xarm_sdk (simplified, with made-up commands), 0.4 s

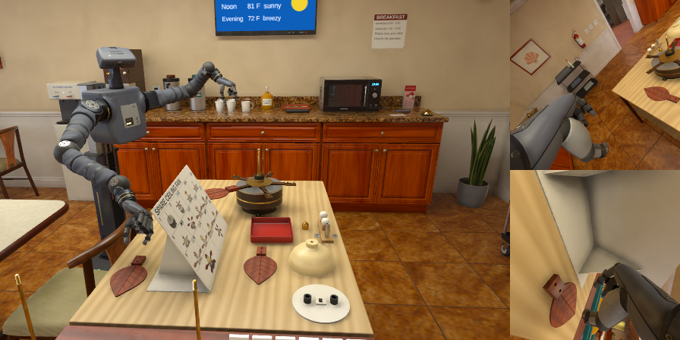R 651 -663 852, 20 -73 -65, 96 27 0, 30, tips 15 16 124, 15 78 125, 6 44 75, -10 40 66, -21 39 59. L 519 372 1177, 17 0 -98, -98 -1 -17, 37, tips 15 -11 124, 15 -82 125, 7 -43 74, -10 -40 66, -22 -39 60. Base. Camera 1395 -1477 1437, -35 88 -32, 93 36 -1
right.set_servo_cartesian([650.8, -663.4, 851.6, -179.9, 49.2, 105.6])
right.set_gripper_position(262)
right.move_thumb(15.2, 16.1, 124.1)
right.move_index(14.9, 77.9, 125.5)
right.move_middle(6.3, 43.5, 74.5)
right.move_ring(-9.9, 40.3, 65.7)
right.move_little(-21.0, 39.2, 59.1)
left.set_servo_cartesian([519.5, 371.8, 1176.8, -169.9, 0.0, -89.6])
left.set_gripper_position(329)
left.move_thumb(14.7, -10.8, 124.3)
left.move_index(14.6, -82.5, 125.1)
left.move_middle(6.6, -43.5, 73.7)
left.move_ring(-9.6, -40.4, 65.8)
left.move_little(-21.6, -39.0, 59.6)
base.move(0.0, 0.0, 0.0)

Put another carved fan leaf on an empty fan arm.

right.set_servo_cartesian([650.3, -663.7, 823.4, -179.8, 51.6, 107.8])
right.set_gripper_position(268)
right.move_thumb(15.2, 16.0, 124.1)
right.move_index(15.0, 77.7, 125.5)
right.move_middle(6.3, 43.5, 74.6)
right.move_ring(-10.0, 40.1, 66.1)
right.move_little(-21.5, 39.5, 59.2)
left.set_servo_cartesian([519.5, 372.1, 1176.7, -169.9, 0.0, -89.6])
left.set_gripper_position(332)
left.move_thumb(14.8, -10.5, 124.3)
left.move_index(14.6, -82.6, 125.1)
left.move_middle(6.6, -43.5, 73.8)
left.move_ring(-9.6, -40.4, 65.9)
left.move_little(-21.4, -39.0, 59.6)
